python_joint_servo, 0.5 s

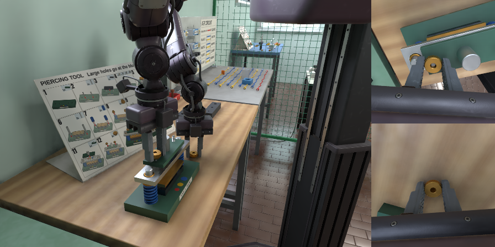R joints 66 34 -129 107 -42 -33 -109, 257 -146 15, 0 0 -100, -100 9 0, 26. L joints 91 13 -126 99 -54 -4 -57, 391 43 133, -1 0 -100, -79 -62 0, 27. Torso joints 890. Base. Camera 422 571 427, -17 -90 -39, -98 19 0
right.servo_j([1.156, 0.585, -2.254, 1.865, -0.739, -0.570, -1.900])
right.gripper.move(0.026)
left.servo_j([1.592, 0.219, -2.200, 1.734, -0.949, -0.073, -0.992])
left.gripper.move(0.027)
torso.move(0.890)
base.move(0.000, 0.000, 0.000)

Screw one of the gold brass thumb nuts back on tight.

right.servo_j([1.154, 0.589, -2.250, 1.865, -0.742, -0.571, -1.903])
right.gripper.move(0.000)
left.servo_j([1.593, 0.212, -2.208, 1.733, -0.941, -0.079, -2.033])
left.gripper.move(0.000)
